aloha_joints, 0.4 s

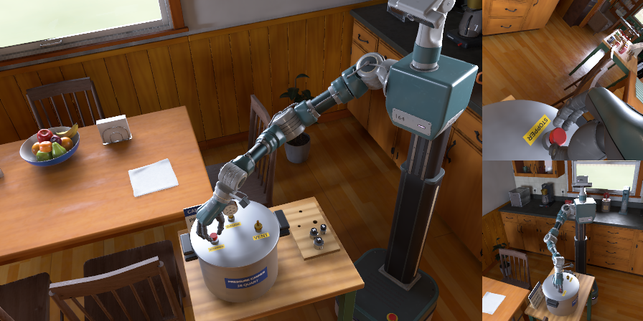R joints 50 34 -43 62 34 -57 29, 720 -287 977, 2 1 -100, 98 -18 2, 23, tips 14 25 125, 24 61 125, 6 65 126, -10 43 56, -22 42 51. Torso joints 853. Base. Camera 1223 570 2089, -47 -62 -63, -75 66 -9
[0.867, 0.585, -0.742, 1.079, 0.594, -0.994, 0.513, 0.24, 0.014, 0.025, 0.125, 0.024, 0.061, 0.125, 0.006, 0.065, 0.126, -0.010, 0.043, 0.056, -0.022, 0.042, 0.051, 0.853, 0.000, 0.000, 0.000]

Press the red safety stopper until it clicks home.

[0.761, 0.675, -0.726, 1.250, 0.492, -0.846, 0.664, 0.33, 0.015, 0.023, 0.124, 0.024, 0.070, 0.125, 0.006, 0.071, 0.125, -0.010, 0.040, 0.062, -0.021, 0.040, 0.057, 0.851, 0.000, 0.000, 0.000]
